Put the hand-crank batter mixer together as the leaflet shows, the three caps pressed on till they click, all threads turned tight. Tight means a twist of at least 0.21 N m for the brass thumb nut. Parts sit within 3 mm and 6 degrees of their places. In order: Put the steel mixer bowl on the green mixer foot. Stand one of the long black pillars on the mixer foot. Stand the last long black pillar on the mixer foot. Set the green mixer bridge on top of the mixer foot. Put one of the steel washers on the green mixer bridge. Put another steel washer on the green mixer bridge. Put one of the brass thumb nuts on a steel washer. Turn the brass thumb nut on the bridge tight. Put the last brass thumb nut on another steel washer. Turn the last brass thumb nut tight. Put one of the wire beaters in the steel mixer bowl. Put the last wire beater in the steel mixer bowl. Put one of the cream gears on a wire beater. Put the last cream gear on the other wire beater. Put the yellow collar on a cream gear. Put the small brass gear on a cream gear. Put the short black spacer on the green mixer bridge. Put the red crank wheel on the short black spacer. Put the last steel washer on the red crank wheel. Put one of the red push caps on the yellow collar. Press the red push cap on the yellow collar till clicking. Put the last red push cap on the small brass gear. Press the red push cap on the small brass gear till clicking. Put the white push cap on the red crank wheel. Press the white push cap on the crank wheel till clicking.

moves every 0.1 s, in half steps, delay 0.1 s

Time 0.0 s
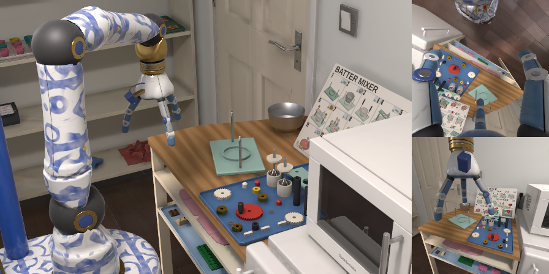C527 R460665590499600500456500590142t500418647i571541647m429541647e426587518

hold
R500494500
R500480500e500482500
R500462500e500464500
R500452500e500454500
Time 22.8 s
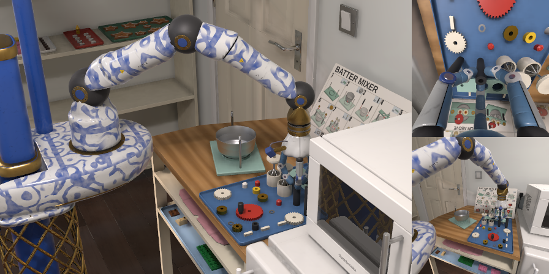C527 R551717608500600500505500600016t500485647i515508648m486509647e481614616

Rt500514492i484491489m516490490
Rt500513493
Rm515491491
Ri486491491
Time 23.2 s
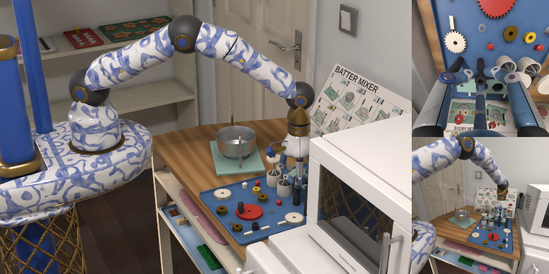C527 R551718608500600500505500600014t500486646i513508646m486508646e481614616

hold
hold
R500492500
R500482500
R500466500
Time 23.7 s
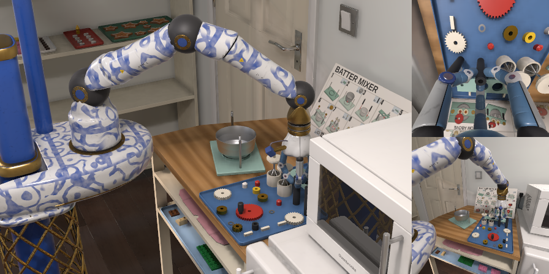C527 R551717608500600500505500600014t500486646i513508646m487508646e481614616

R500450500
R500430500
R498414500
R497400506500504500500
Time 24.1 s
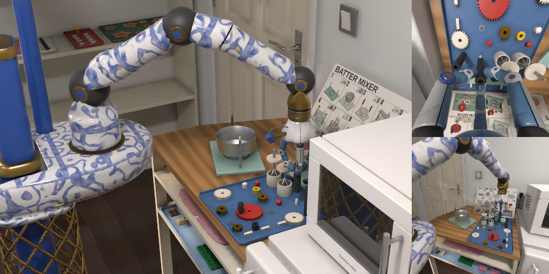C527 R551705608500600500505500600014t500486646i513508646m487508646e478609617

R492398517500508500500
R481416548500514500500
R468442577500520500500
R461468597500524502500t500512494i486490492m515491491
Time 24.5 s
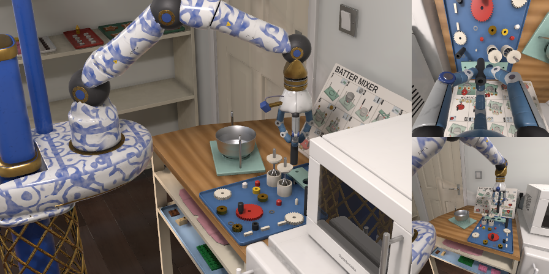C527 R548686615501600500512500599014t500486646i513508646m487508646e471600621

R458484604500528502500
R458492606500530500500
R456496606502532500500
R456496604502534500500
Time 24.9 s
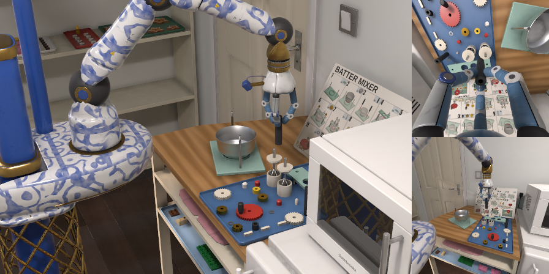C527 R539683636501600499532500595014t500486646i513508646m487508646e464591631

R458498604502534502500
R458498606502534500500
R456496604502534500500
R456496604500534500500
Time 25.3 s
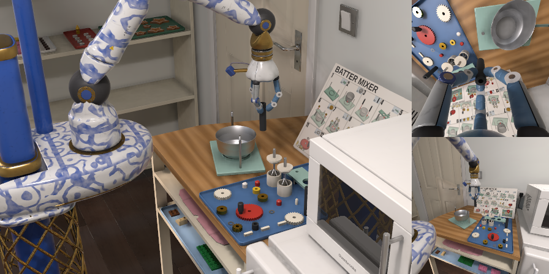C527 R530683658501600500555500584014t500486646i513508646m487508646e458586641

R458498604500534502500
R458498604502532500500
R458496602502528500500
R459496596502524500500
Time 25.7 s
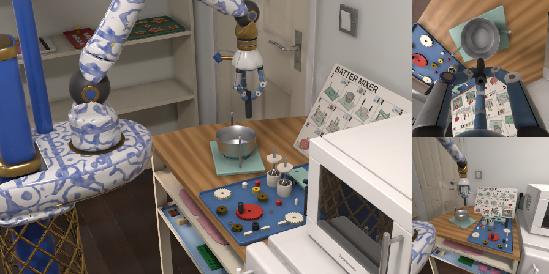C527 R520682680500600500573500569014t500486646i513508646m487508646e454584650

R463498589502520500500
R471500574502514500500
R477500556500510500500
R487506533
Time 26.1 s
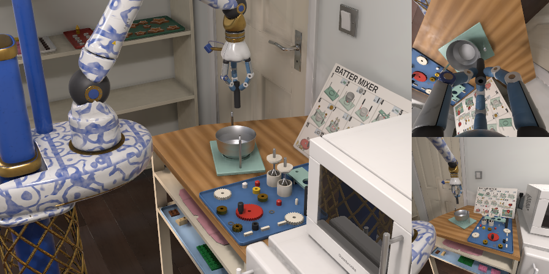C527 R513682697500600500581500558014t500486646i513508646m487508646e451584657

R495512514502502500500
hold
hold
R500500500
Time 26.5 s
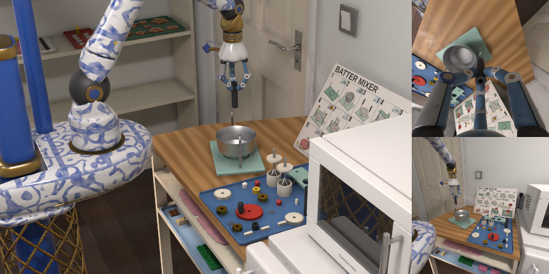C527 R512683700500600500582500557014t500486646i513508646m487508646e452585659

hold
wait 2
R494504501
R490510503
R487512505
